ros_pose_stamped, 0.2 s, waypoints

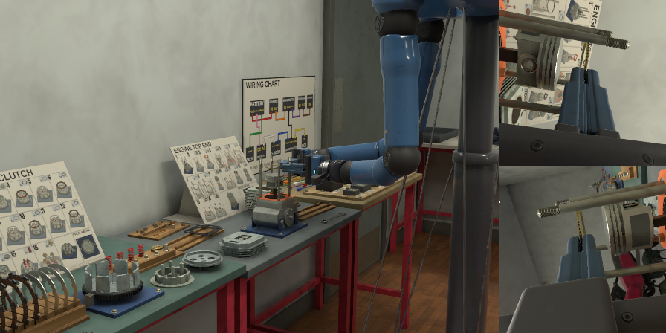R 500 1 994, 31 95 0, -1 0 -100, 2. L 472 37 995, 100 3 0, 0 0 100, 2. Base. Camera -329 1968 1349, 43 -89 -17, -90 -44 0
right_pose: {position: {x: 0.5003, y: 0.0008, z: 0.9944}, orientation: {x: -0.697, y: 0.114, z: -0.109, w: 0.699}}
right_gripper: {position: 0.0023}
left_pose: {position: {x: 0.4723, y: 0.0367, z: 0.9947}, orientation: {x: 0.491, y: 0.508, z: 0.508, w: 0.492}}
left_gripper: {position: 0.0019}
base: {forward: 0.0000, left: 0.0000, turn_left: 0.000}

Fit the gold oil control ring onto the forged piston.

right_pose: {position: {x: 0.5002, y: 0.0008, z: 0.9943}, orientation: {x: -0.697, y: 0.114, z: -0.109, w: 0.699}}
right_gripper: {position: 0.0001}
left_pose: {position: {x: 0.4724, y: 0.0367, z: 0.9945}, orientation: {x: 0.491, y: 0.508, z: 0.508, w: 0.492}}
left_gripper: {position: 0.0169}
base: {forward: 0.0000, left: -0.0001, turn_left: 0.000}
